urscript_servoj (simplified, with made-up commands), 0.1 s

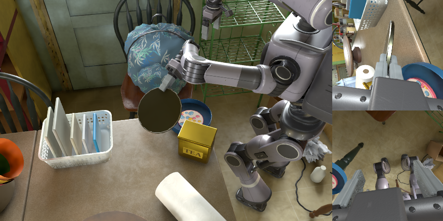R joints 102 0 -80 70 -82 103 -109, 448 27 992, 0 0 -100, 0 -100 0, 94. L joints 107 40 -123 104 65 -113 53, 454 388 901, 8 84 -54, -5 -54 -84, 7. Torso joints 287. Camera -113 1125 1823, 40 -53 -75, -80 -60 -1
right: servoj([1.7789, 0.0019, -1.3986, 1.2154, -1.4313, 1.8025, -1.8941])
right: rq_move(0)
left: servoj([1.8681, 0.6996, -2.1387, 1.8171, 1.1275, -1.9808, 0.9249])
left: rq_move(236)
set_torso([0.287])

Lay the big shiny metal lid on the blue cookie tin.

right: servoj([1.7804, 0.0018, -1.3978, 1.2150, -1.4307, 1.8034, -1.8938])
left: servoj([1.9549, 0.5729, -2.2281, 1.9345, 1.2980, -1.9791, 1.1091])
left: rq_move(243)
set_torso([0.285])
